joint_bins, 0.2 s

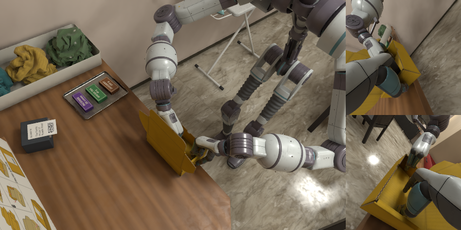R joints 68 39 -64 98 73 -53 -52, 695 -49 812, 31 1 -95, -3 100 0, 28, tips 21 24 153, 22 92 155, 9 54 93. L joints 44 37 -36 109 58 -61 -57, 656 103 817, 42 1 -91, -4 100 0, 0, tips 24 -44 152, 25 -70 153, 8 -56 74. Torso joints 496. Base. Camera 1148 366 1895, -43 -38 -82, -76 64 10

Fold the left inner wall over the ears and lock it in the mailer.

130 127 128 127 128 127 128 60 128 128 128 128 128 128 128 128 128 128 128 128 129 128 127 129 0 128 128 128 128 128 128 128 128 128 128 128 128 128
